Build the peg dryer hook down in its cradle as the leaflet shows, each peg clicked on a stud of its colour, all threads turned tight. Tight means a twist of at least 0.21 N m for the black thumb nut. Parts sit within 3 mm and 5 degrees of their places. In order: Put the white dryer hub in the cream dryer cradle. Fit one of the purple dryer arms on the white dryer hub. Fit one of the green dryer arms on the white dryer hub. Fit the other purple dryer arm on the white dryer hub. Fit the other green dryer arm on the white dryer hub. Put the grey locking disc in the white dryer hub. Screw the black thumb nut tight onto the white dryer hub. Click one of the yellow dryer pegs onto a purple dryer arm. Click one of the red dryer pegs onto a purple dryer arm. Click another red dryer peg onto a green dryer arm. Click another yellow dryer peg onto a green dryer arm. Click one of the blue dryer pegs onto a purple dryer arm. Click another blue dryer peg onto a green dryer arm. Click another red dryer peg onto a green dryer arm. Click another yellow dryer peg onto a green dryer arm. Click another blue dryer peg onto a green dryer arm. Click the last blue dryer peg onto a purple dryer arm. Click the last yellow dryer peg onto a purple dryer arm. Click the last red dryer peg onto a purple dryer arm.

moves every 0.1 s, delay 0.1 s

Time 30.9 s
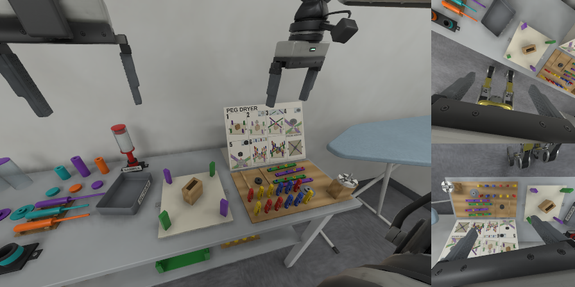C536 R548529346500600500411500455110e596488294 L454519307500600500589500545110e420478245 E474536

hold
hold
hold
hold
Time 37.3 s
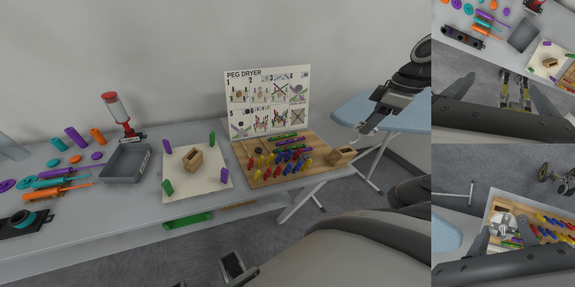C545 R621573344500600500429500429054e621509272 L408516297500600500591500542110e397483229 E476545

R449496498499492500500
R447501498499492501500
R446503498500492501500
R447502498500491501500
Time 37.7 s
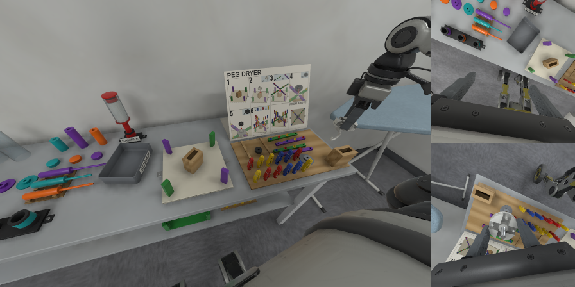C545 R601568343501600500438500422054e621510275 L408516297500600500591500542110e397483229 E476545

R447501498500491501500
R446502498500492500500
R446502498500492500500
R447502498500491501500
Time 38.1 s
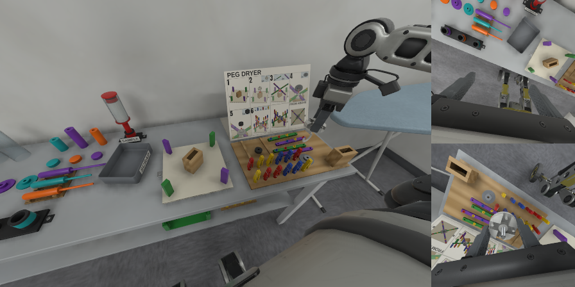C545 R574569342500600500450500414054e619520286 L408516297500600500591500542110e397483229 E476545

R447502498500491501500e471558545
R446502498500492500500e463540544
R446501498500492500500e461521540
R446501498500491500500e464505535
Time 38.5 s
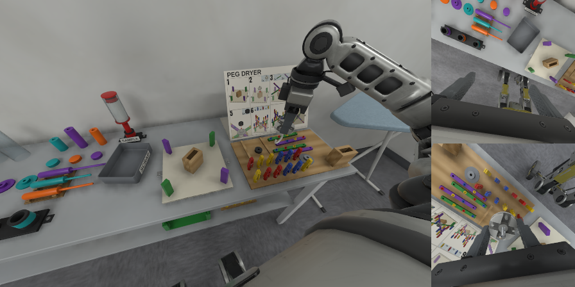C545 R550570340500600500461500408054e607543305 L408516297500600500591500542110e397483229 E476545

R446502498499491501500e463497532
R446501498499491501500e462494529
R447501497500492501500e461489526
R447502497501492501500e461483523
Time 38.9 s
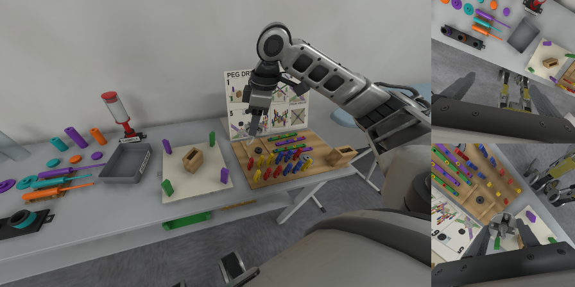C545 R526570339500600499474499403054e590544320 L408516297500600500591500542110e397483229 E476545

R447502498500491501500e461481520
R446501498500491501500e459479517
R446501498500492501500e457482514
R448503498500492501500e452488511
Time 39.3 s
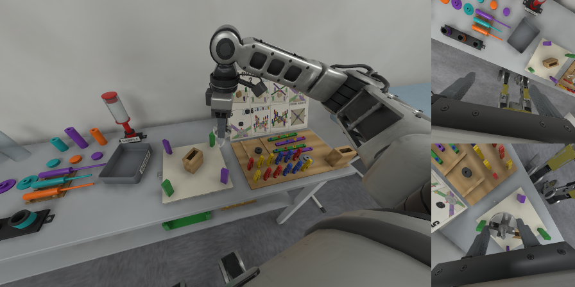C545 R503572337500600500487500401054e571536329 L408517297500600500591500542110e396483229 E476545

R449505498500492500500
R459510499500493501500
R478520499
R494521500
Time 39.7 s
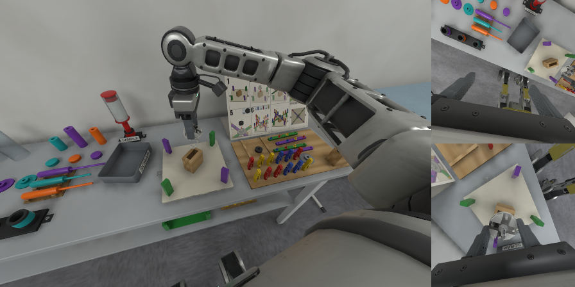C545 R481573336500600500499500400054e552532332 L408515297500600500591500542110e397483230 E476545

R500511500
hold
hold
hold
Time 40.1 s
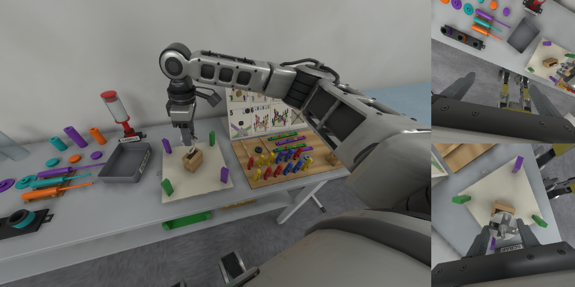C545 R479578336500600500499500400054e551535331 L408515297500600500591500542110e397483230 E476545

R500504500
R499509501
R499515501
R500520500
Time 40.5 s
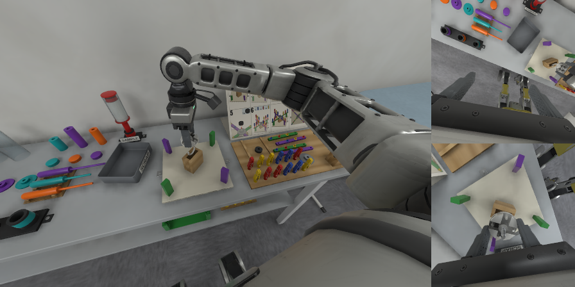C545 R479581337499600500499500400054e551536331 L408515297500600500591500542110e397483230 E476545

R500522500
R500521499
R500517500
R500513500
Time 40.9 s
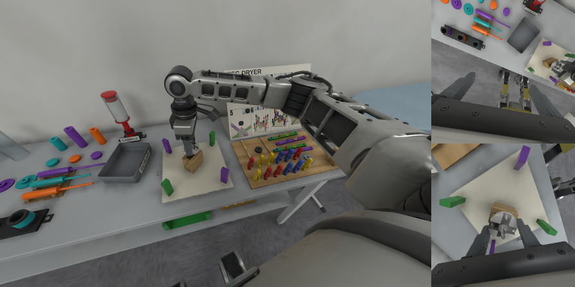C545 R479590336500600499499499400054e551541331 L408515297500600500591500542110e397483230 E476545

R501510500
R500509500
R500509500
R500509500
